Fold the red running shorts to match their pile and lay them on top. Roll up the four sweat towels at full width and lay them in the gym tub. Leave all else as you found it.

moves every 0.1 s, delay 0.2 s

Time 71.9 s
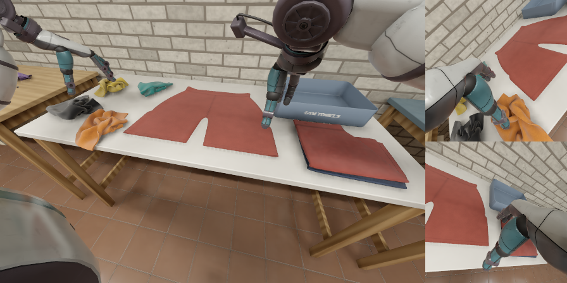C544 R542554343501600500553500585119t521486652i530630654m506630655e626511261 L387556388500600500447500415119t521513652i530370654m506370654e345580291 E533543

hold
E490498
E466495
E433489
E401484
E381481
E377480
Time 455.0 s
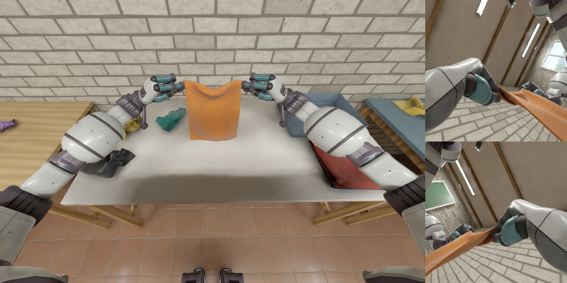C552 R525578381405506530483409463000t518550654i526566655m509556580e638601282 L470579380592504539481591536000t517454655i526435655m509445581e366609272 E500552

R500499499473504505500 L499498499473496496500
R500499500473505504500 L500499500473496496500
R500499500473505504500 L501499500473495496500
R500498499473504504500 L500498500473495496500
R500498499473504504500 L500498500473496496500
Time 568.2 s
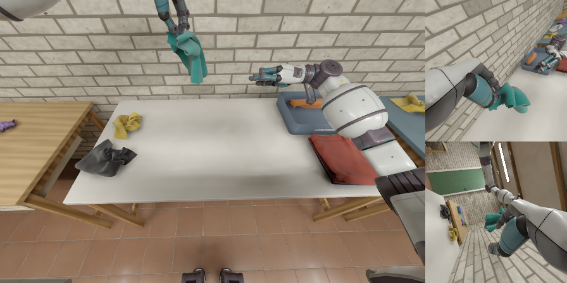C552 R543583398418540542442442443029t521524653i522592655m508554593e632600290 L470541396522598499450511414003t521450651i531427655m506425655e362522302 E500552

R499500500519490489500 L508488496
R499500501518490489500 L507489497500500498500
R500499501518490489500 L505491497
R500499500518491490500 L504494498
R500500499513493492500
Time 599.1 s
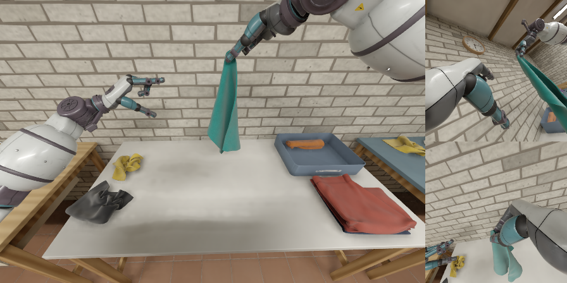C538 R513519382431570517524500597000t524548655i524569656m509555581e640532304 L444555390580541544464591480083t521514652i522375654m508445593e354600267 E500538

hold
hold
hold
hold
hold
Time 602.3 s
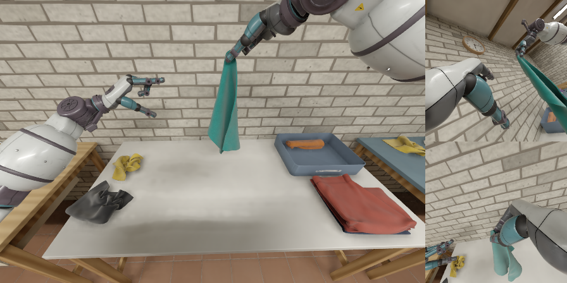C538 R513519382431570517524500597000t524548655i524569656m509555581e640532304 L444555390580541544464591480083t521514652i522375654m508445593e354600267 E500538

hold
hold
hold
hold
hold
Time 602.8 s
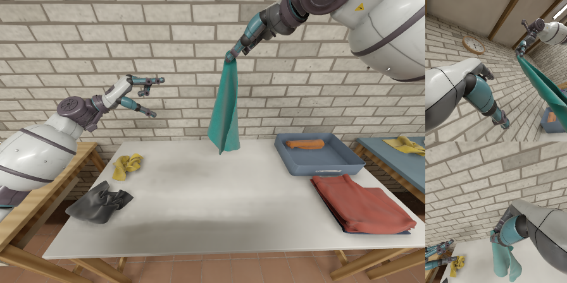C538 R513519382431570517524500597000t524548655i524569656m509555581e640532304 L444555390580541544464591480083t521514652i522375654m508445593e354600267 E500538

hold
hold
hold
hold
hold
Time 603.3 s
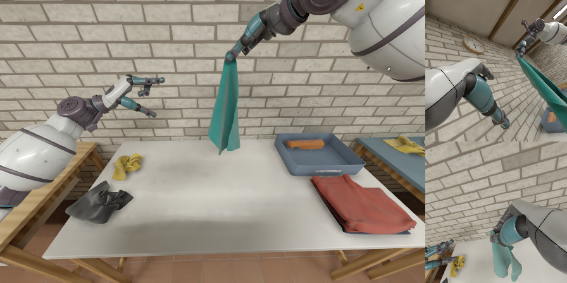C538 R513519382431570517524500597000t524548655i524569656m509555581e640532304 L444555390580541544464591480083t521514652i522375654m508445593e354600267 E500538

hold
hold
hold
hold
hold
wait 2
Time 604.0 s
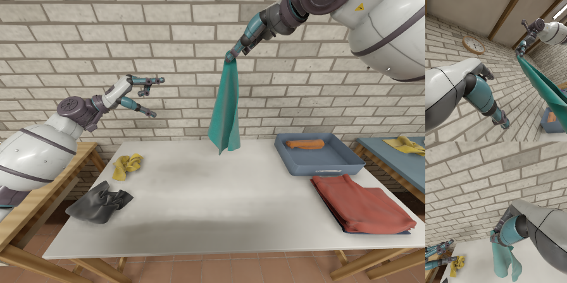C538 R513519382431570517524500597000t524548655i524569656m509555581e640532304 L444555390580541544464591480083t521514652i522375654m508445593e354600267 E500538

hold
hold
hold
hold
hold
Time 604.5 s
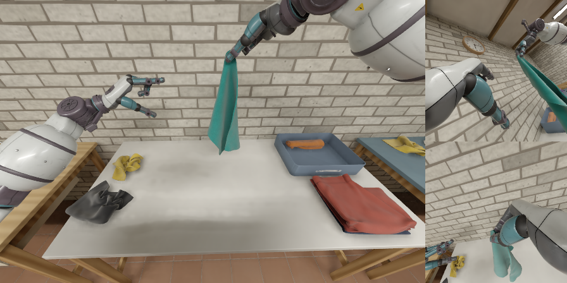C538 R513519382431570517524500597000t524548655i524569656m509555581e640532304 L444555390580541544464591480083t521514652i522375654m508445593e354600267 E500538

hold
hold
hold
hold
hold
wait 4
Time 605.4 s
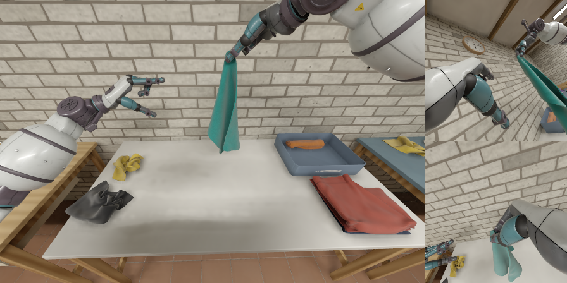C538 R513519382431570517524500597000t524548655i524569656m509555581e640532304 L444555390580541544464591480083t521514652i522375654m508445593e354600267 E500538

hold
hold
hold
hold
hold
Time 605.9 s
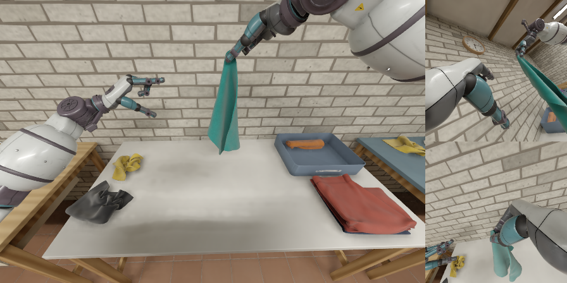C538 R513519382431570517524500597000t524548655i524569656m509555581e640532304 L444555390580541544464591480083t521514652i522375654m508445593e354600267 E500538

hold
hold
hold
hold
hold
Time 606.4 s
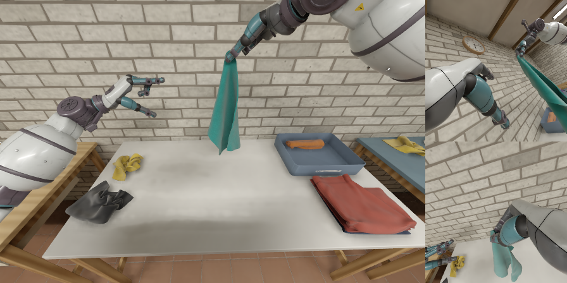C538 R513519382431570517524500597000t524548655i524569656m509555581e640532304 L444555390580541544464591480083t521514652i522375654m508445593e354600267 E500538

hold
hold
hold
hold
hold
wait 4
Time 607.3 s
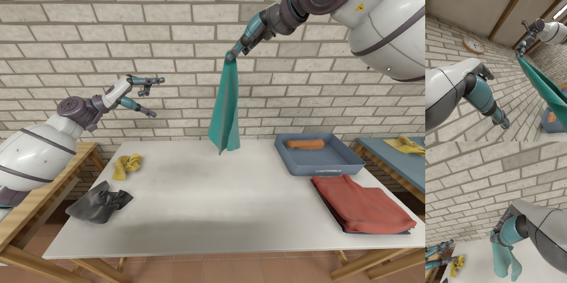C538 R513519382431570517524500597000t524548655i524569656m509555581e640532304 L444555390580541544464591480083t521514652i522375654m508445593e354600267 E500538

hold
hold
hold
hold
R499499500500499499500
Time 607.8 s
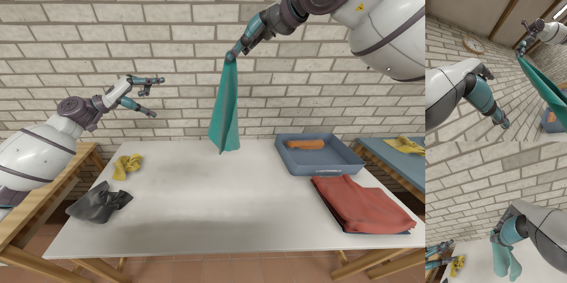C538 R513519382431570517524500597000t524548655i524569656m509555581e640532304 L444555390580541544464591480083t521514652i522375654m508445593e354600267 E500538

R499499499500498498500
R499499499500497496500
R499500499501496495500
R498499498501495494500
R499499498501494493500
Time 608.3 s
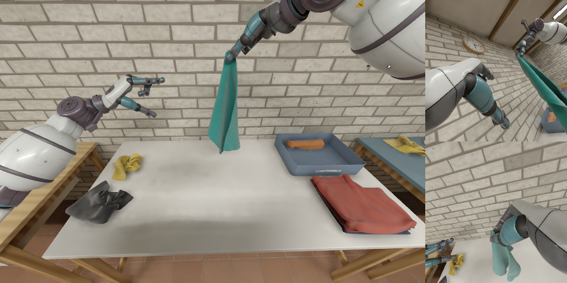C538 R513518381433573515521499598000t524548655i524569656m509555581e639531304 L444555390580541544464591480083t521514652i522375654m508445593e354600267 E500538

R498498497501493492500
R498498497502492491500
R497498497502492491500
R497499497501492491500
R498498497501492490500
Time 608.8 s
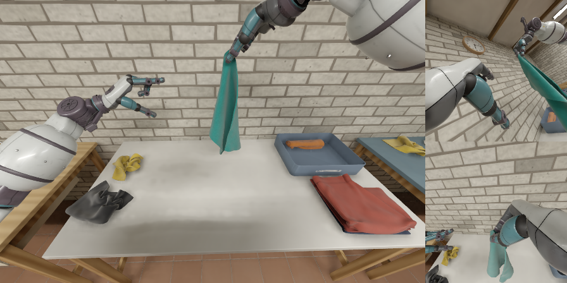C538 R512518380442581510509494599000t524548655i524569656m509555581e637528306 L444555390580541544464591480083t521514652i522375654m508445593e354600267 E500538

R498498497501492490500
R497499496502492491500
R497499496502491491500
R498498497501491490500
R498498497501492490500e493489504
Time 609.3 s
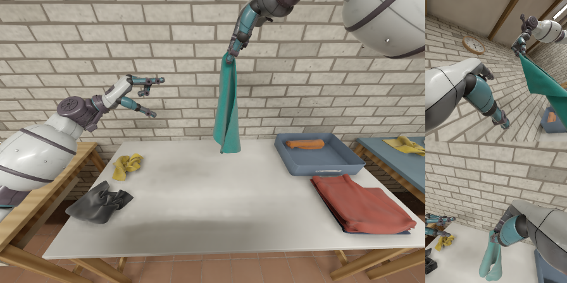C538 R511518378457590505491491599000t524548655i524569656m509555581e633524309 L444555390580541544464591480083t521514652i522375654m508445593e355600267 E500538

R497500496501492491500
R497500496501492491500
R497498496501491491500
R497499497501491491500
R498500497500491491500
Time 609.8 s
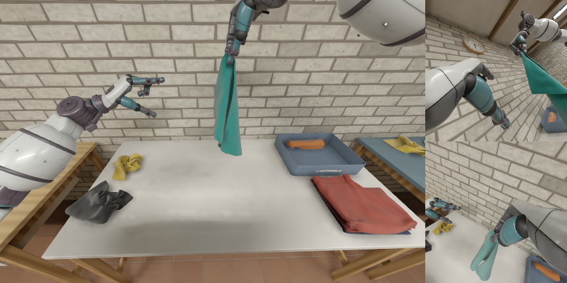C538 R511518376472596502476491597000t524548655i524569656m509555581e630520310 L444555390580541544464591480083t521514652i522375654m508445593e354600267 E500538

R497500496500491491500
R498499496500492491500
R498500497500493492500
R498500497500493494500
R498500498500494495500
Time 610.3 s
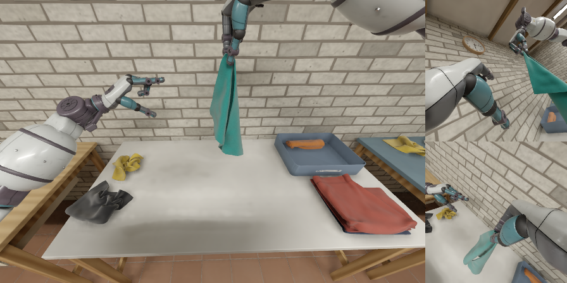C538 R510518373488599500459496591000t524548655i524569656m509555581e625516313 L444555390580541544464591480083t521514652i522375654m508445593e354600267 E500538

R499499498500496495500
R499500498500496496500
R499500498501497497500
R500500499500498498500
R500499499500499499500
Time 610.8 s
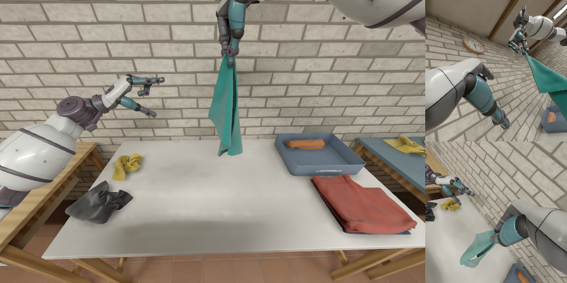C538 R510518372498600499450500586000t524548655i524569656m509555581e622514314 L444555390580541544464591480083t521514652i522375654m508445593e354600267 E500538

hold
hold
hold
hold
hold
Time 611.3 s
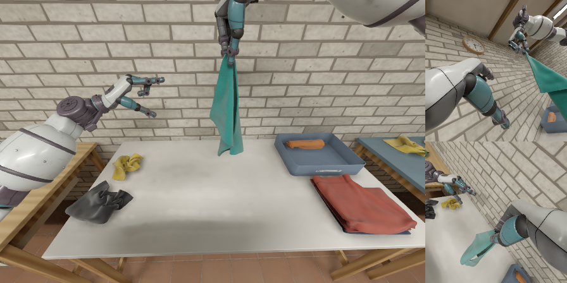C538 R510518372500600500448500586000t524548655i524569656m509555581e621513315 L444555390580541544464591480083t521514652i522375654m508445593e354600267 E500538

hold
hold
hold
hold
hold
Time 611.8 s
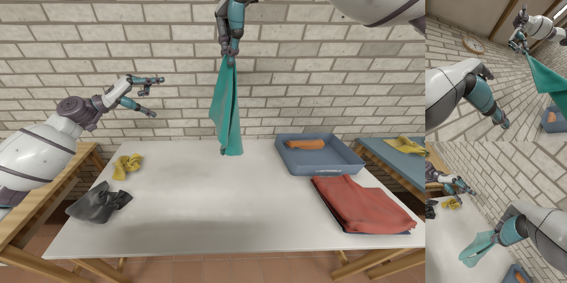C538 R510518372500600500448500586000t524548655i524569656m509555581e621513315 L444555390580541544464591480083t521514652i522375654m508445593e354600267 E500538

hold
hold
hold
hold
hold
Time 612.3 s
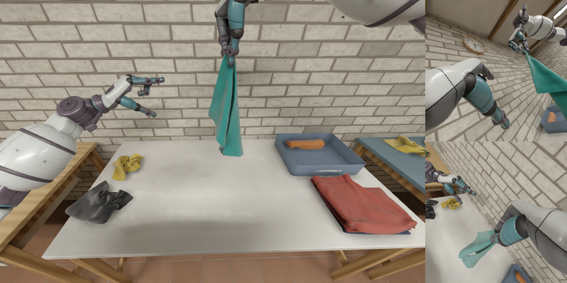C538 R510518372500600500448500586000t524548655i524569656m509555581e621513315 L444555390580541544464591480083t521514652i522375654m508445593e354600267 E500538

hold
hold
hold
hold
hold
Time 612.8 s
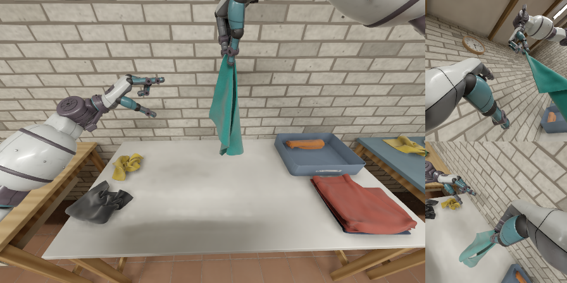C538 R510518372500600500448500586000t524548655i524569656m509555581e621513315 L444555390580541544464591480083t521514652i522375654m508445593e354600267 E500538

hold
hold
hold
hold
hold
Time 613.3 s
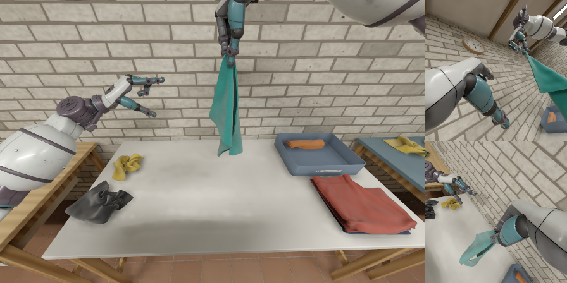C538 R510518372500600500448500586000t524548655i524569656m509555581e621513315 L444555390580541544464591480083t521514652i522375654m508445593e354600267 E500538

hold
hold
hold
hold
hold
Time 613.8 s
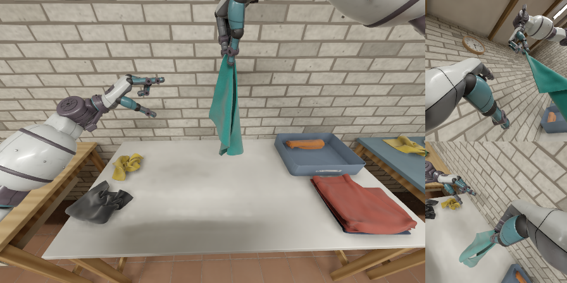C538 R510518372500600500448500586000t524548655i524569656m509555581e621513315 L444555390580541544464591480083t521514652i522375654m508445593e354600267 E500538

hold
hold
hold
hold
hold
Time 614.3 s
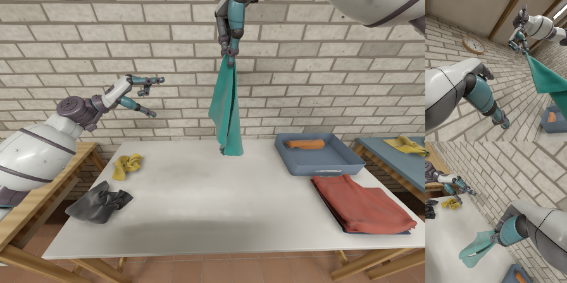C538 R510518372500600500448500586000t524548655i524569656m509555581e621513315 L444555390580541544464591480083t521514652i522375654m508445593e354600267 E500538

hold
hold
hold
hold
hold
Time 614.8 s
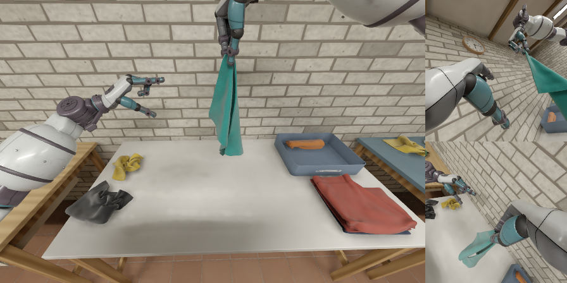C538 R510518372500600500448500586000t524548655i524569656m509555581e621513315 L444555390580541544464591480083t521514652i522375654m508445593e354600267 E500538

hold
hold
hold
hold
hold
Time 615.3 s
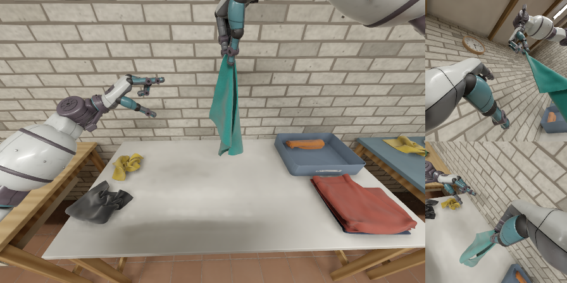C538 R510518372500600500448500586000t524548655i524569656m509555581e621513315 L444555390580541544464591480083t521514652i522375654m508445593e354600267 E500538

hold
hold
hold
hold
hold
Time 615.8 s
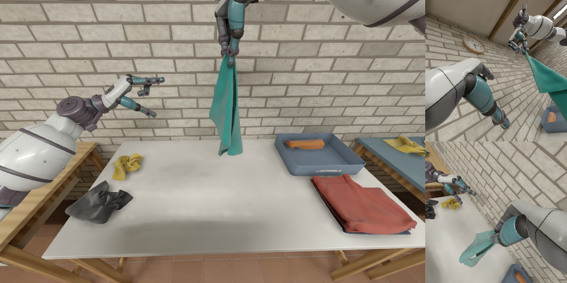C538 R510518372500600500448500586000t524548655i524569656m509555581e621513315 L444555390580541544464591480083t521514652i522375654m508445593e354600267 E500538

hold
hold
hold
hold
hold
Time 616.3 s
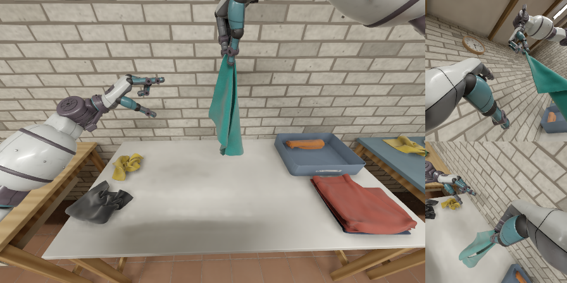C538 R510518372500600500448500586000t524548655i524569656m509555581e621513315 L444555390580541544464591480083t521514652i522375654m508445593e354600267 E500538

hold
hold
hold
hold
hold
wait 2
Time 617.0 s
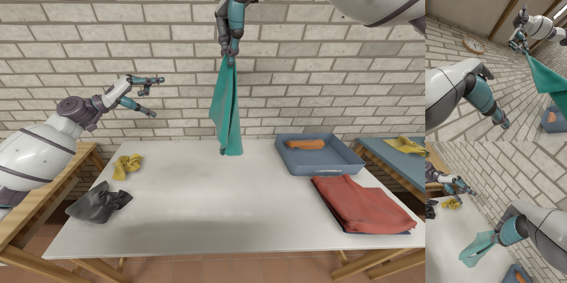C538 R510518372500600500448500586000t524548655i524569656m509555581e621513315 L444555390580541544464591480083t521514652i522375654m508445593e354600267 E500538

hold
hold
hold
hold
hold
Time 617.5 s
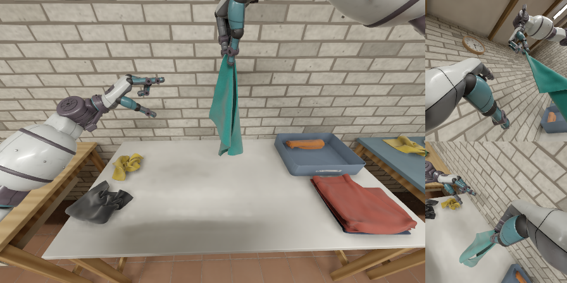C538 R510518372500600500448500586000t524548655i524569656m509555581e621513315 L444555390580541544464591480083t521514652i522375654m508445593e354600267 E500538

hold
L500505505502498502500t500497501i499499500
L499510511504495505500
L499515517506492507500t500498501i500498500
L498519522508489508500i500501500
L496524527511487511500t500498501
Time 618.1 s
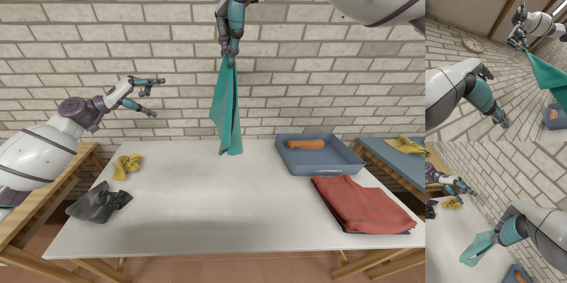C538 R510518372500600500448500586000t524548655i524569656m509555581e621513315 L443557393577542548462590481082t521512652i521374654m508445593e355600267 E500538

L493527530513485514500t500493502i500508502m500500499e504503502
L492526531514484515500t500497501i500499500m500501500e502501501
L491524529514484515500t500496500i500499499m500501500e503503502
L491523527514484516500i500498498m500500501
L490520525514485516500i500500499
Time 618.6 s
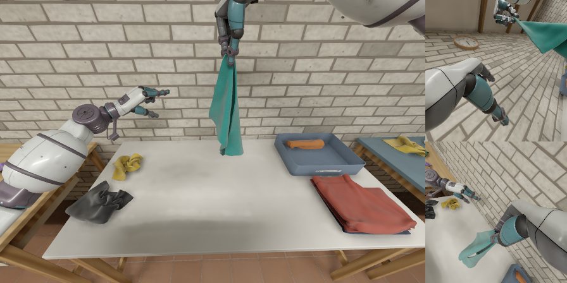C538 R510518372500600500448500586000t524548655i524569656m509555581e621513315 L439570409553544573447584488072t521507654i522383656m509446593e357603269 E500538

L489517523515486516500t500497499i500497498
L489516522515486517500t500496500i500497498
L490514520515486517500t500495500i500494498
L490511517516486517500t500495500i500490498
L492509514516487517500t500495500
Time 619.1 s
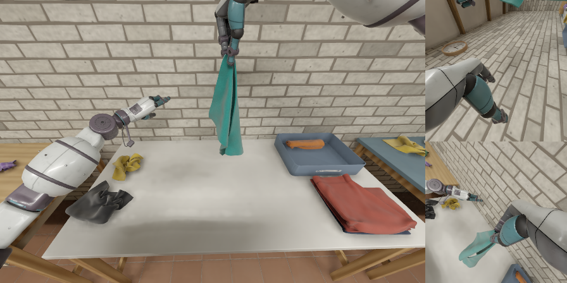C538 R510518372500600500448500586000t524548655i524569656m509555581e621513315 L432580423519533593426567491066t522502653i522386657m508446593e361607270 E500538

L493507513516488518500t500496500e501499503
L493505511516488518500t500495500e500497503
L494503509516488517500e497493503
L498502506516489517500t500496500e498494504
L499498504519488520500t500496500e501497504
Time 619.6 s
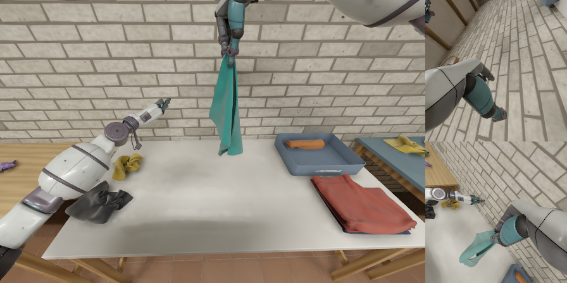C538 R510518372500600500448500586000t524548655i524569656m509555581e621513315 L426583431489505599410542488063t522495653i522378655m508446593e364610272 E500538

L502499502518489519500t500496500e507506503
L504498500516490518500t500496500
L506497497516491518500
L509495495517491517500t499496500i499498499
L512495493518492517500
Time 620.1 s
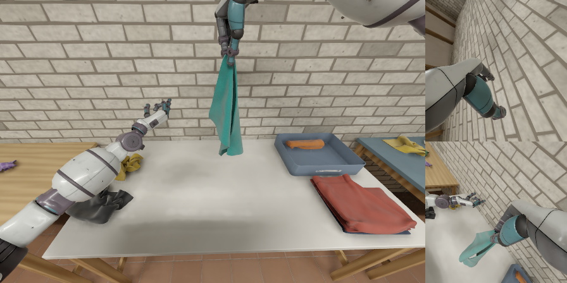C538 R510518372500600500448500586000t524548655i524569656m509555581e621514315 L426580432474466590403513477056t522489653i522378655m508446593e367611274 E500538

L514495491518492517500t500496500
L516494488518492517500t500494500
L519496486518493517500t500491500e506504503
L522497484518493517500t500492500e505501504
L524497483519494517500t500499500i500502501m500500499e506502505
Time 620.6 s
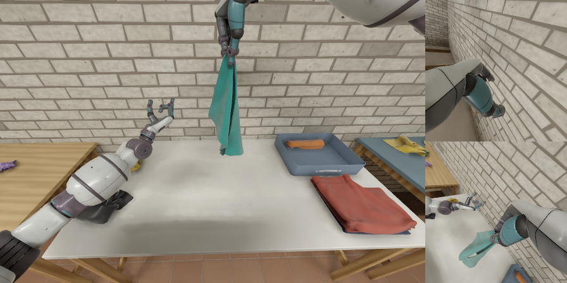C538 R510518372500600500448500586000t524548655i524569656m509555581e621513315 L433577428478435572407492465050t521484653i521381656m508446593e370614275 E500538

L526499480519494517500t501491499i501514502m500500496e507504504
L528500478519495516500t500502500i500498499m500500499
L530501476520496516500t500499500i500497498m500500501
R500500500 L532503475520496516500t500499500i500497497
L533506474520496515500t500493500i500506499
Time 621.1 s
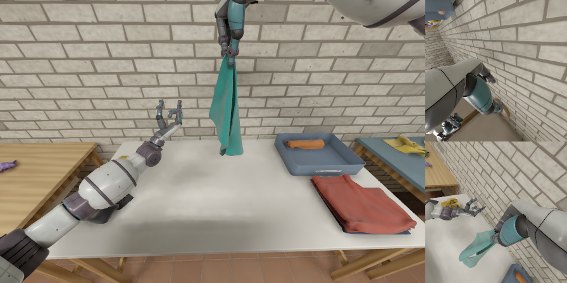C538 R510518372500600500448500586000t524548655i524569656m509555581e621514315 L447574417497410544417478449036t522474653i522389657m509446591e373616277 E500538

L534507472520497515500t500492500i500509500
L536510470521498515500t500493500i500510500e514514499
L535512469521499514500t500499500i500511500e521522495
L533514471519499513500t500499500i500511500e522523494
L528512474517500511500i500511500e519519494
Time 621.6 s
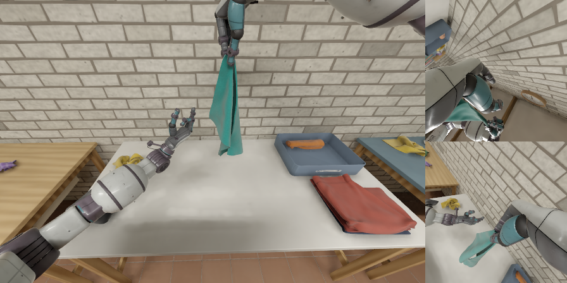C538 R510518372500600500448500586000t524548655i524569656m509555581e621514315 L469578399526404506428477435027t522468653i522394655m508446593e382623278 E500538

L523512478514500509500i500511500e518518494
L519511482511500507500t500499500i501511500e517517494
L514509487509500506500t500499500i501511500e515513494
L509506491506500504500t501492499i501507499m500500498e509507497
L504503495503500502500t500501500i500501500m499500500e503502500
